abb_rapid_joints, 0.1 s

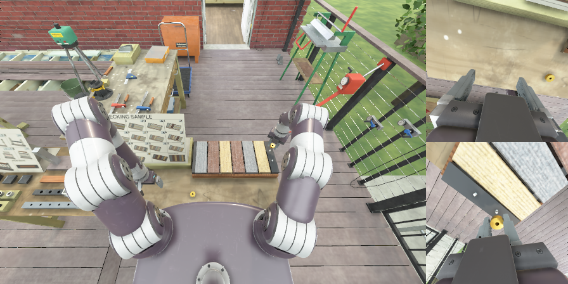R joints 20 58 17 68 0 37 -163, 524 -357 116, 1 0 -100, 60 80 0, 29. L joints 30 31 34 120 -3 -5 -26, 285 314 115, 1 0 -100, 1 -100 0, 94. Torso joints 855. Base. Head 0 55. Camera 16 0 880, 57 0 -82, 0 -100 0
T_ROB_R: MoveAbsJ [19.9,57.7,16.5,67.8,0.0,37.5,-163.1], vmax, fine, tool0;
T_ROB_R: g_MoveTo 28.9;
T_ROB_L: MoveAbsJ [29.7,30.8,33.8,119.7,-3.0,-4.8,-26.3], vmax, fine, tool0;
T_ROB_L: g_MoveTo 93.9;
Set_torso [854.8];
Set_base [0.0,0.0,0.0];
Set_head [0.0,54.9];

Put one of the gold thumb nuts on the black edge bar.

T_ROB_R: MoveAbsJ [19.9,60.7,16.9,66.1,0.0,35.9,-163.1], vmax, fine, tool0;
T_ROB_R: g_MoveTo 0.0;
T_ROB_L: g_MoveTo 94.0;
Set_base [-0.1,0.0,0.0];
Set_head [-0.1,54.9];
